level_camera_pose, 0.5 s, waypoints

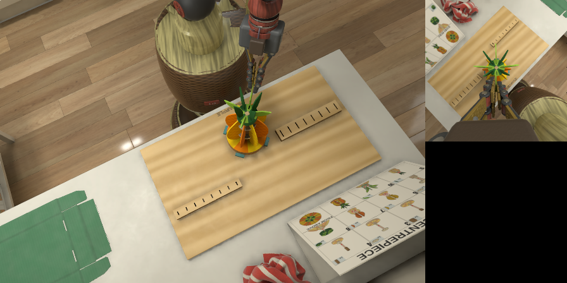R 46 754 432, -8 96 -26, -95 0 30, 2. Camera 1028, -8 94 34, 100 8 0
R512688358492596474405500530002

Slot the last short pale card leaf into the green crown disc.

R511689358492596474405500530000
